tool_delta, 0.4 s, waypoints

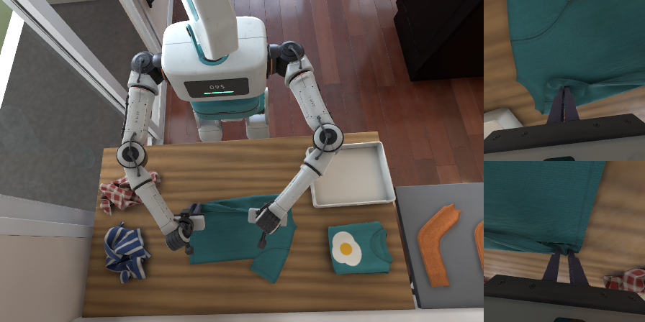R -268 1076 145, -1 86 50, -100 1 -4, 20. L 27 1058 116, 2 98 20, -99 0 11, 4. Base. Camera 1899, -7 95 30, 100 7 0

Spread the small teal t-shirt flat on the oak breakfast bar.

R496500505500500500502 L500500500500500500502 B500500500
